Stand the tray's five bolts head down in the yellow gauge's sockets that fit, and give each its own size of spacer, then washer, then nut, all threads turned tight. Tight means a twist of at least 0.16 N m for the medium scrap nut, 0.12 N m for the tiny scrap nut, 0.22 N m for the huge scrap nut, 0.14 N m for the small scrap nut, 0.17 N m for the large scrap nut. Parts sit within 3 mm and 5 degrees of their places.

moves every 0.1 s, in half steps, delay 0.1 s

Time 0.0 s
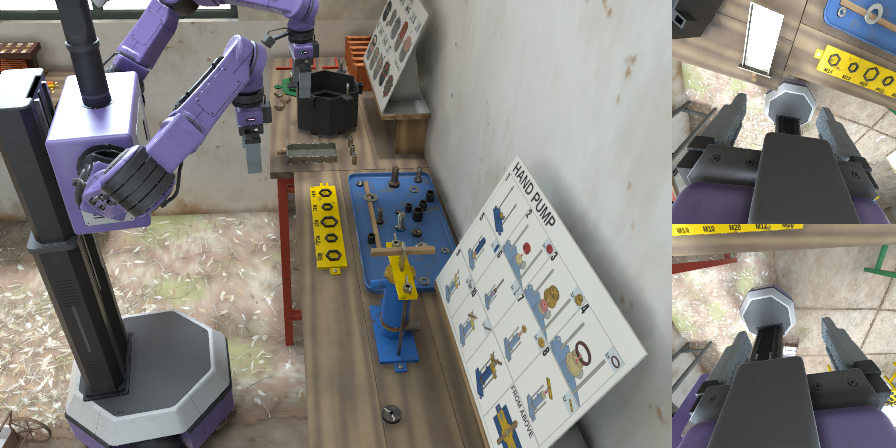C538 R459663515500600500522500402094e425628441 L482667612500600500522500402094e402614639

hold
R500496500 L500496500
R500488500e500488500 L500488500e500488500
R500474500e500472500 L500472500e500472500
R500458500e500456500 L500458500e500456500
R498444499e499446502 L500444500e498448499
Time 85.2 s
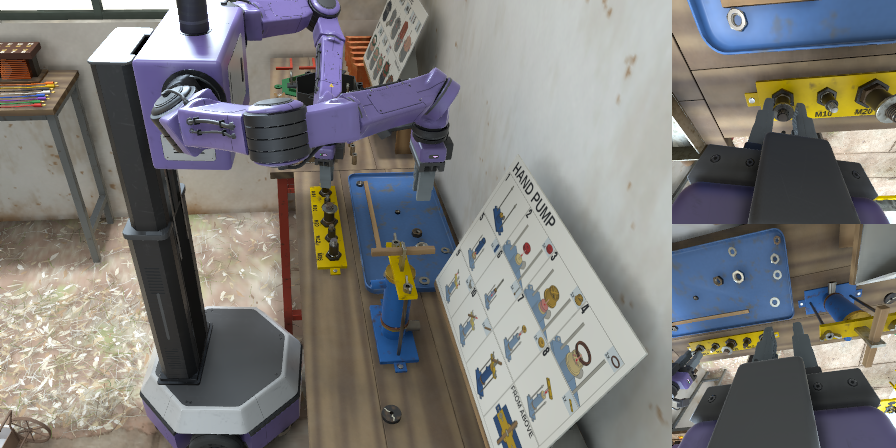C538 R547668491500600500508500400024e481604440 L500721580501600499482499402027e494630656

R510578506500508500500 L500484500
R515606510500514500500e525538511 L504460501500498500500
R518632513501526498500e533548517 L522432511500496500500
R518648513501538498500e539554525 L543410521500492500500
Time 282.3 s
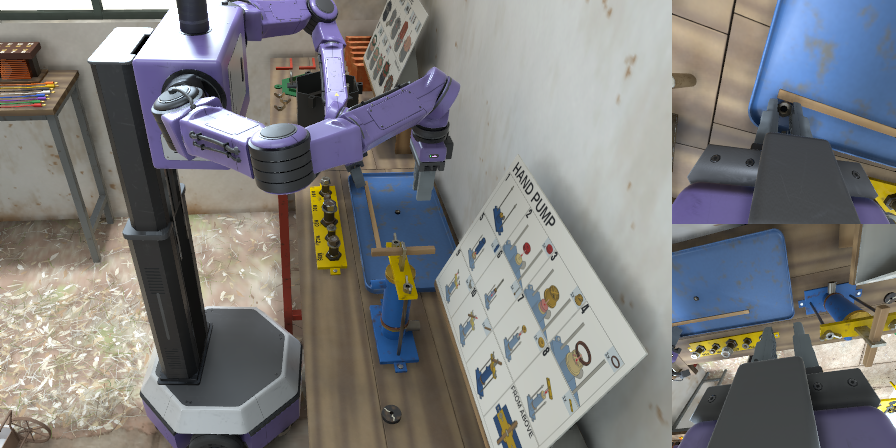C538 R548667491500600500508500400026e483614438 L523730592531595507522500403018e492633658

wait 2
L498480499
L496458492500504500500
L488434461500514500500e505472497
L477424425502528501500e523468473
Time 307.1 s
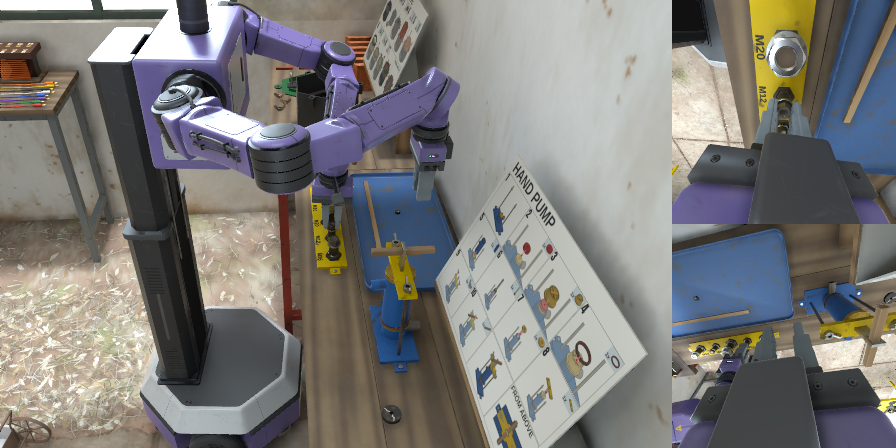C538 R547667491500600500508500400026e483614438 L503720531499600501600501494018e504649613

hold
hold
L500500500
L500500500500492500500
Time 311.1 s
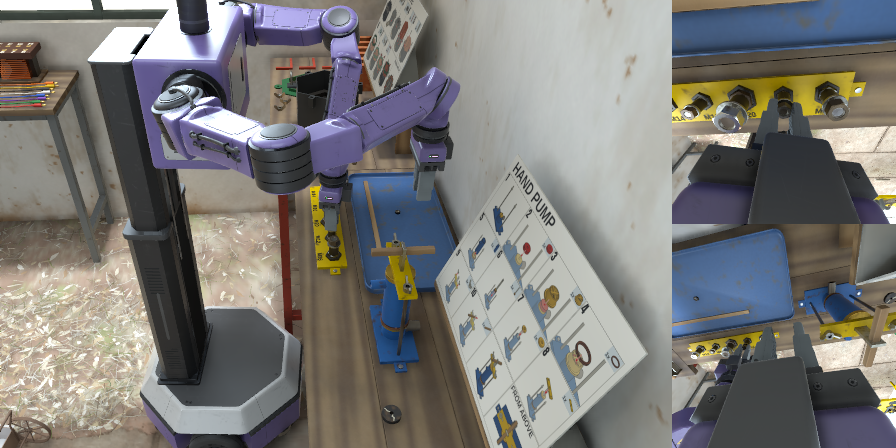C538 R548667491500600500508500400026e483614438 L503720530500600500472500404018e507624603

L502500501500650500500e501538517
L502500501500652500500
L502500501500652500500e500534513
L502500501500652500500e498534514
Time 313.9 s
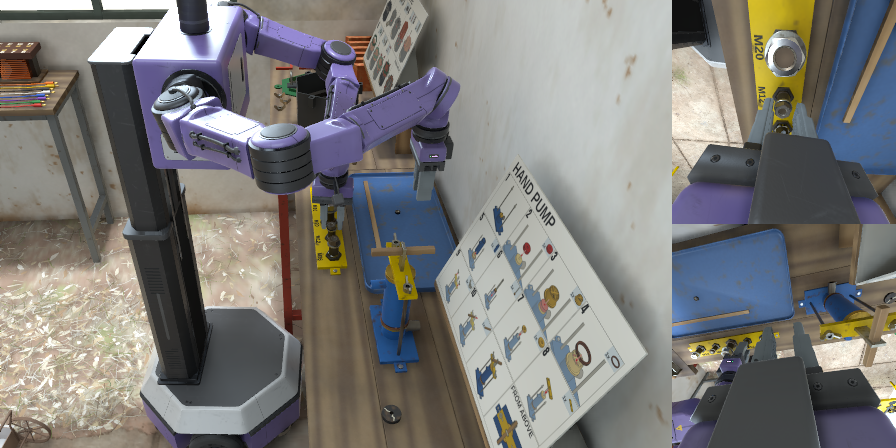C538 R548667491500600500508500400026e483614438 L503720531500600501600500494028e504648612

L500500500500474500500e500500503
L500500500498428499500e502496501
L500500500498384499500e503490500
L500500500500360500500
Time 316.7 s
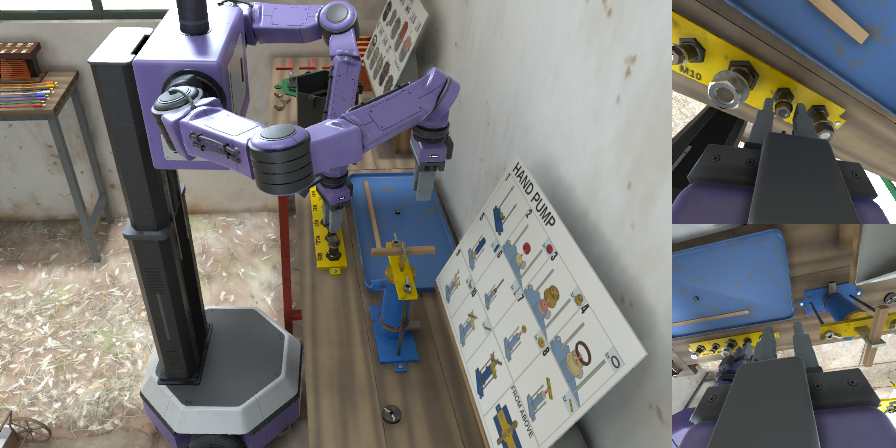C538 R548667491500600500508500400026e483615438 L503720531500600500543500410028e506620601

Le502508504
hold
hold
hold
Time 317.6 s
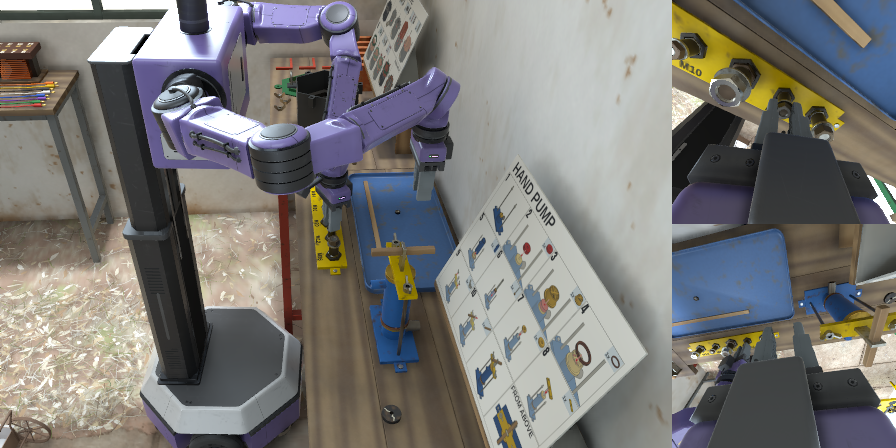C538 R548667491500600500508500400026e483614438 L503721531500600500542501409018e506621601

L500500500500630500500e504536520
L500500500500638500500
L500500500500640500500e503536518
L500500500499642502500
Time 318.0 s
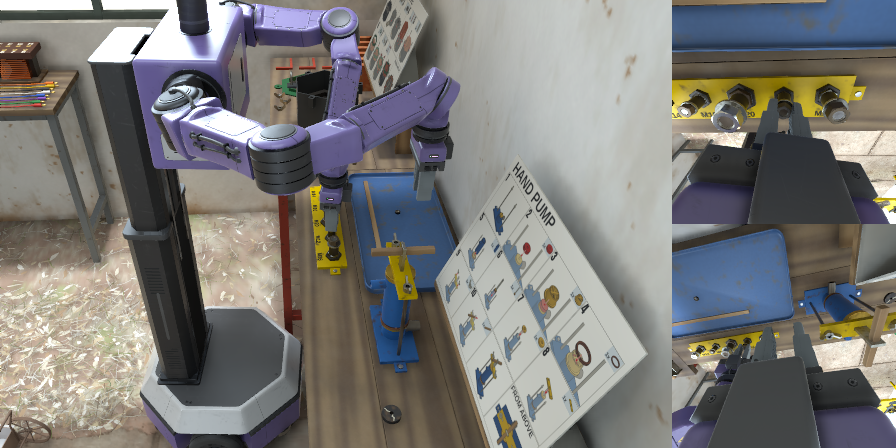C538 R548667491500600500508500400026e483615438 L503721531500600501477501403018e507625604

L500500500500642500500e500538518
L500500500500642500500
L500500500500640500500e498534514
L502502501500640500500
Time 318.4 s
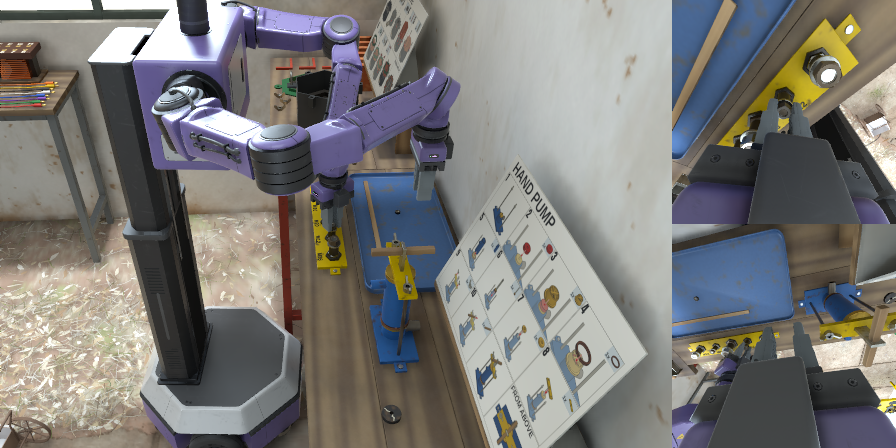C538 R548667491500600500508500400026e483614438 L503721531500600500413500450018e507631607

L502500501500640500500e498530512
L502500501500642500500
L502500501500642500500e497530510
L502500501500642500500
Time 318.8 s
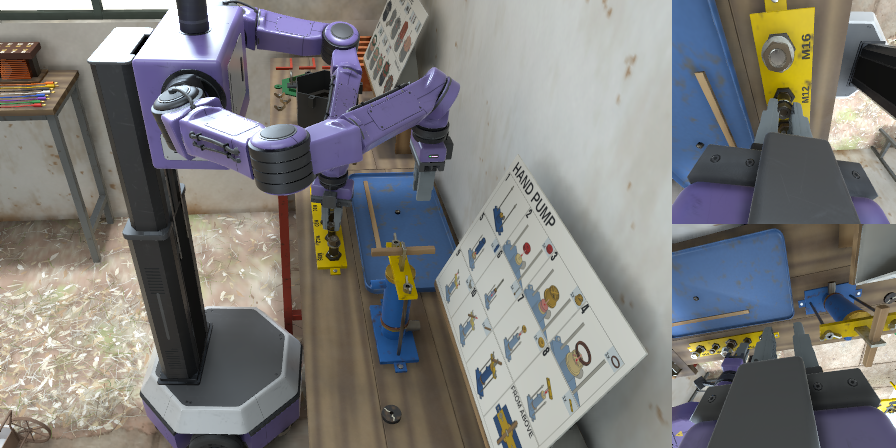C538 R548667491500600500508500400026e483615438 L503721530499600500404500528018e507635609

L502500501501640498500e496526507
L502500501501640498500
L502500501500642500500e495526509
L502500501500642500500
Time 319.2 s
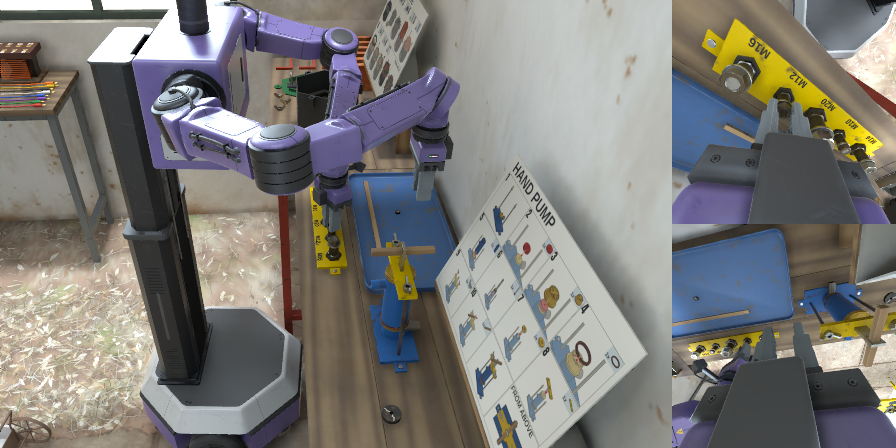C538 R547667491500600500508500400026e483615438 L503721531500600500455499589018e506640610

L502500501498642499500e495524509
L502500501498640499500e495522509
L502500501498640499500e494526508
L502500501500640500500
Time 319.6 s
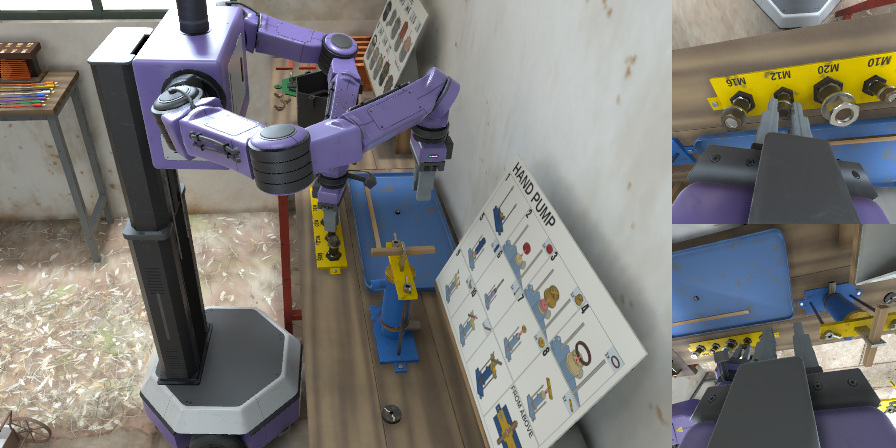C538 R547667491500600500508500400026e483615438 L503721531500600500534500594018e505643611

L502500501500642500500e493524505
L502500501500618500500
L502500501500576500500
hold
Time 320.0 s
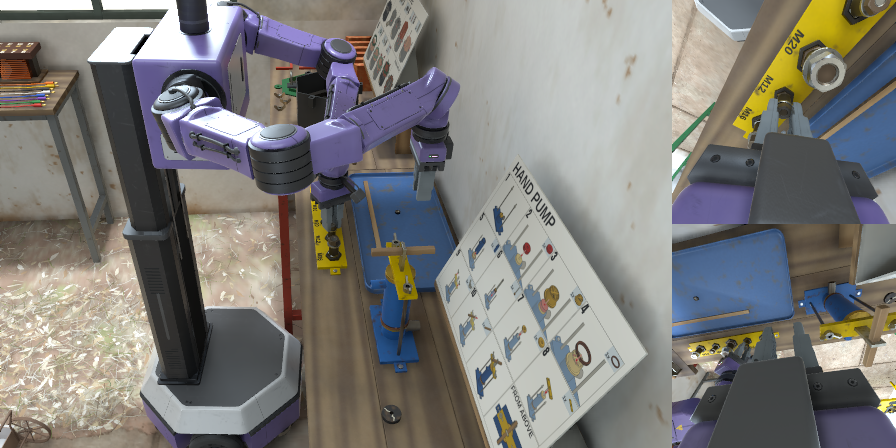C538 R547667491500600500508500400026e483615438 L503721531499600500590500544018e504647612

hold
hold
hold
L500500500501502498515
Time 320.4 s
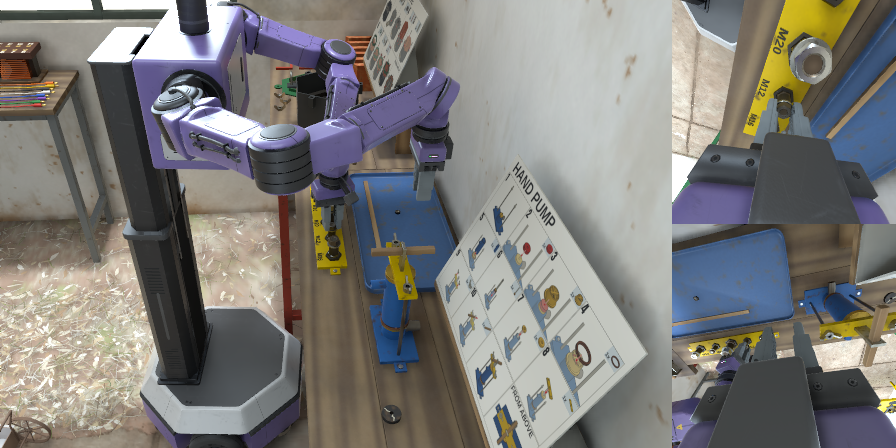C538 R547667491500600500508500400026e483615438 L503721531499600500595500530019e504648612

hold
L500500500500502500500
hold
L499498502
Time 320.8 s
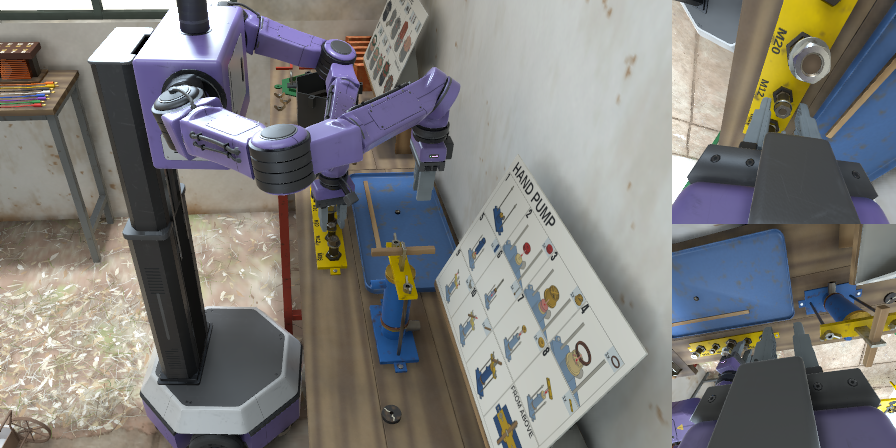C538 R548667491500600500508500400026e483615438 L503721531500600501596500529034e504647612

L500480506
L504456511
L512420529e511450536
L518390547500500500540e510438556
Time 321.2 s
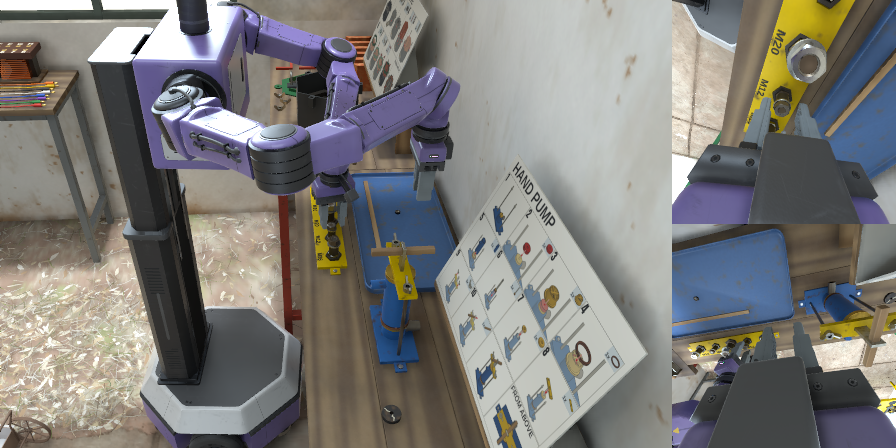C538 R548667491500600500508500400026e483615438 L503718532500600501596500529034e505646613

L524372562500500500540e507426569
L524370568500500500540e501422569
L520390559e497432563
L517418545
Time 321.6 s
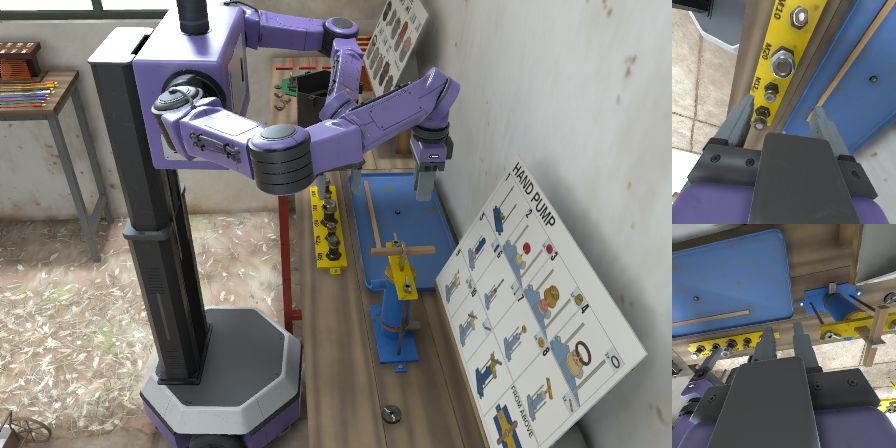C538 R548667491500600500508500400026e483615438 L507699540500600500596500529079e506634624

L511452527
hold
hold
hold
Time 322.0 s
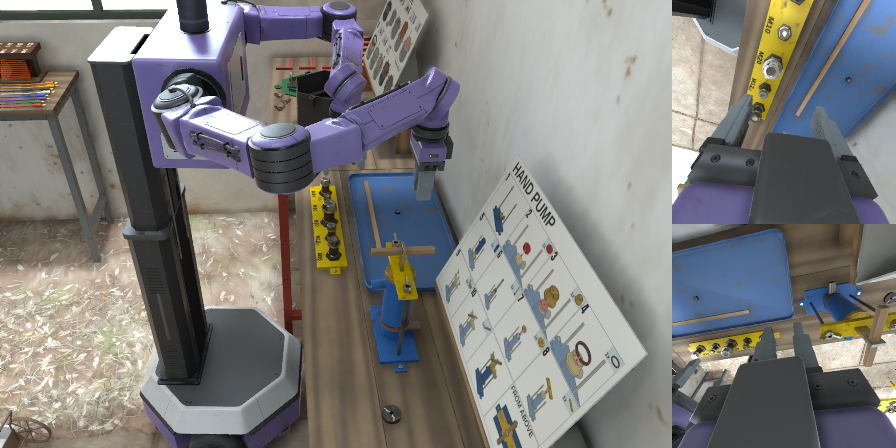C538 R547667491500600500508500400026e483614438 L509688546500600500596500529079e506628630

hold
L499500502
hold
hold
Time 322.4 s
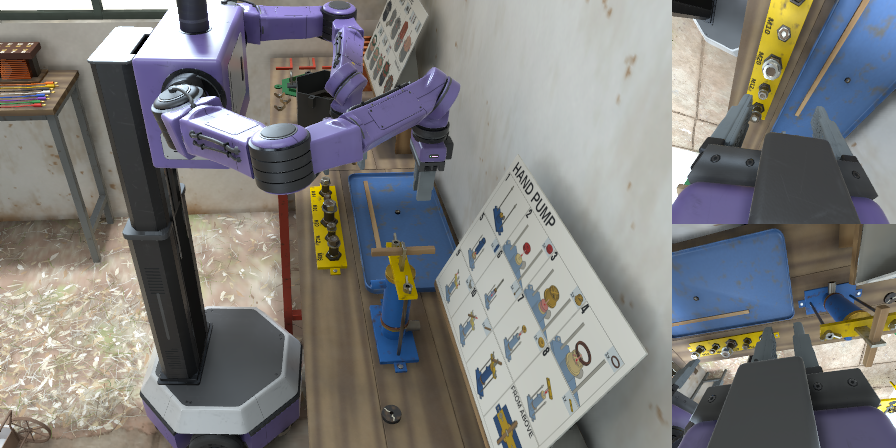C538 R548667491500600500508500400026e483614438 L509688546500600500596500529079e506628630

hold
hold
hold
hold
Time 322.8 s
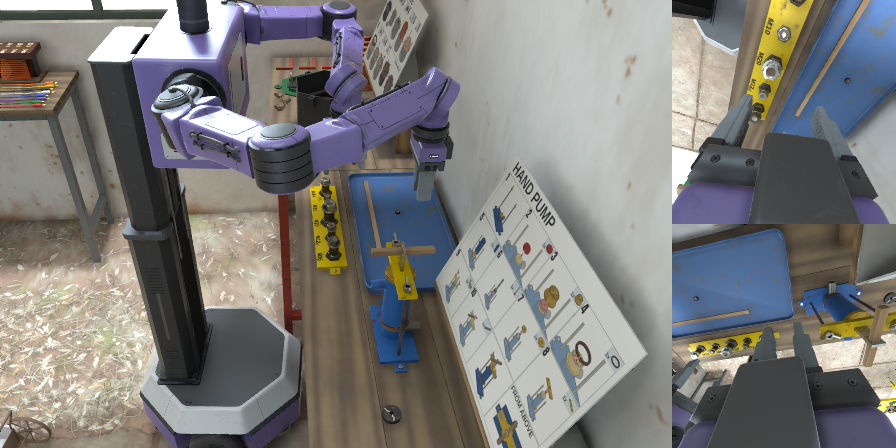C538 R548667491500600500508500400026e483614438 L509688546500600500596500529079e506628630

done
